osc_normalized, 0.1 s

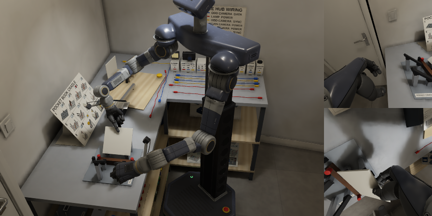R 424 -223 157, 12 80 -59, -46 -48 -75, 0, tips 16 40 125, 24 56 125, 7 55 125, -10 43 56, -22 42 51. L 587 144 235, -2 -42 -91, -88 43 -18, 38, tips 15 -21 125, 23 -73 126, 6 -74 125, -10 -40 66, -21 -39 59. Base. Camera 925 1011 1260, -44 -67 -60, -82 57 -5

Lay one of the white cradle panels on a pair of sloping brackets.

[0.005, 0.004, -0.005, 0.000, 0.000, 0.000, 0.99, 0.000, 0.000, 0.000, 0.000, 0.000, 0.000, 0.000, 0.000, 0.000, 0.000, 0.000, 0.000, 0.000, 0.000, 0.000, 0.000, 0.000, 0.000, 0.000, 0.000, 0.000, 0.22, 0.000, 0.000, 0.000, 0.000, 0.000, 0.000, 0.000, 0.000, 0.000, 0.000, 0.000, 0.000, 0.000, 0.000, 0.000, 0.000, 0.000, 0.000]
